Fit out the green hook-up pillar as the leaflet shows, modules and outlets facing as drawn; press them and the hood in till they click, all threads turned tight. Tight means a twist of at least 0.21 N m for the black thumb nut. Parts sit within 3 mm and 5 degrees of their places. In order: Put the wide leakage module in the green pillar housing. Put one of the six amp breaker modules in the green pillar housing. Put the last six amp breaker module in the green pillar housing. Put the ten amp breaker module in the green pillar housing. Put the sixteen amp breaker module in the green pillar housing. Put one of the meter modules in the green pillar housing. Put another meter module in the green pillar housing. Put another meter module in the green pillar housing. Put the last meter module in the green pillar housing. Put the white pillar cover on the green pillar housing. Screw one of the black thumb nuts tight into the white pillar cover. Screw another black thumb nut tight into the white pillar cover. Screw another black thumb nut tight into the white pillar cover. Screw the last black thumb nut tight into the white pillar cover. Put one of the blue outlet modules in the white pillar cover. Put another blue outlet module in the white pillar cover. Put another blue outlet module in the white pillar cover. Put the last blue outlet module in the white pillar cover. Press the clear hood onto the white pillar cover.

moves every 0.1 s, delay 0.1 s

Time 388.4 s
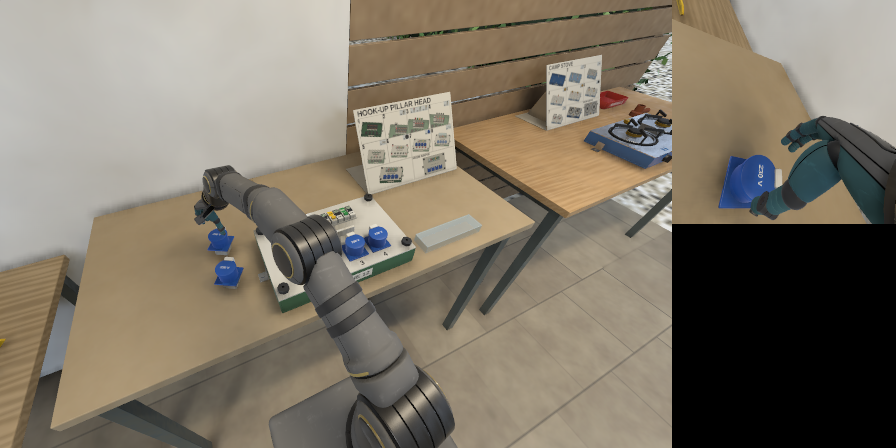C545 R415642393501600500418500557069t512499604i518580605m503580605e490585323

hold
hold
R501504498500499501500t500507500i500494500m501494500
R502509497
R502519497i500494500
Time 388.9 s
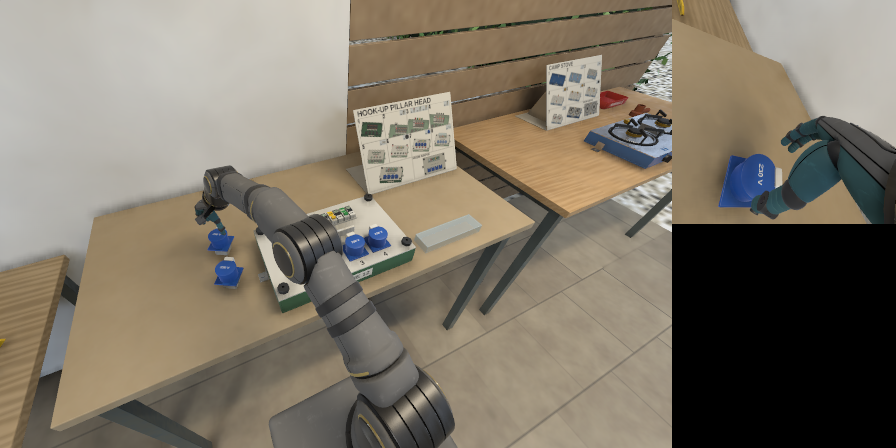C545 R415643393500600500418500557063t512501604i518577605m503578605e491585323

R502526498500499500500t500506500i500494500m500495500
R501528499t500506500i500494500m500495500
R501524500i500494500m500495500
R501516500t500500501i500494500m500495500
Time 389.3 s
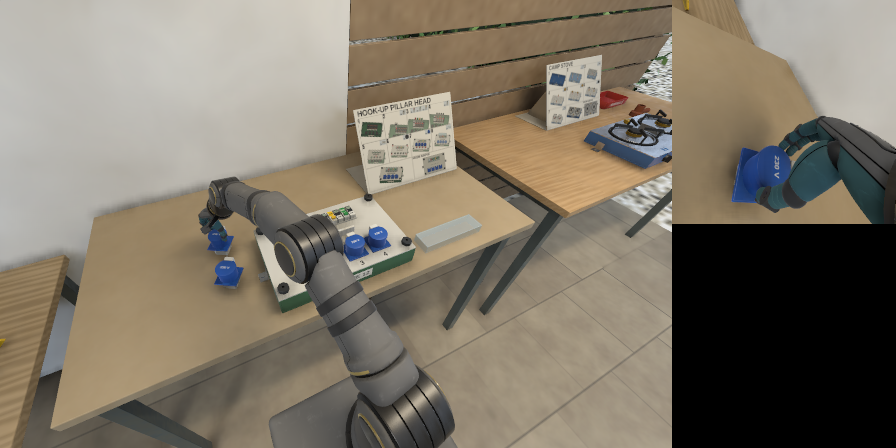C545 R415651392500600500417500556050t512508604i518570605m504571605e491585324

Rt500499500i500499500m500495500
Rm500495500
Ri500501500m500495500
Rt501512500i500492500m500498500
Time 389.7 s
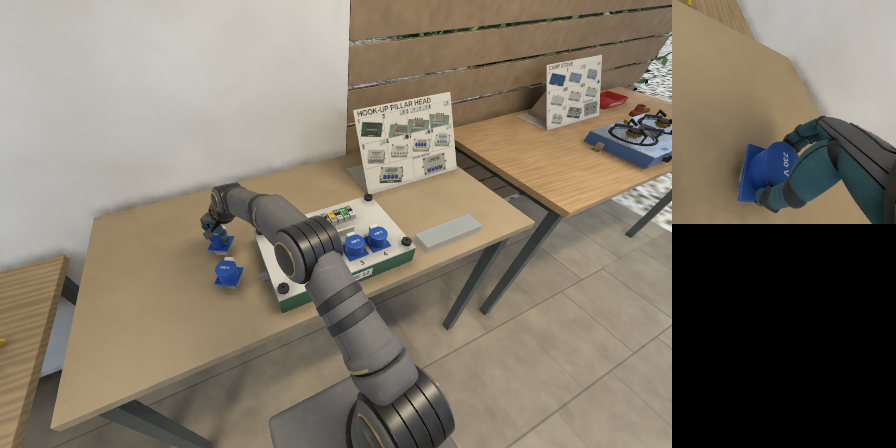C545 R415654392500600500417500556049t512506604i518569605m504567605e491587325

Rt502526497i500483498m500494499
Rt503536491i499478495m500491497
Rt502534491i499479495m500490497
Rt503535490i499476494m500487497
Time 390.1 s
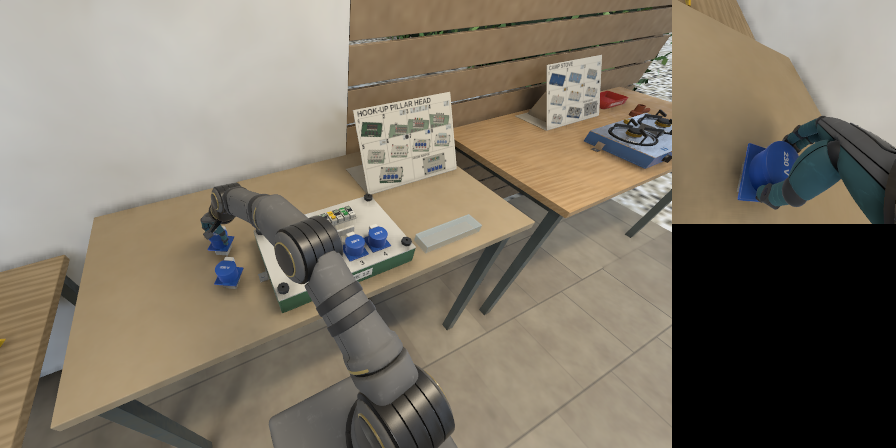C545 R415654392500600500417500556044t513510605i518566605m503566605e491587325

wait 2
Rt502531492i499478495m501488497
Rt501524495i499483497m501491498
hold
R500497500t501525495
R500487500
R500473500
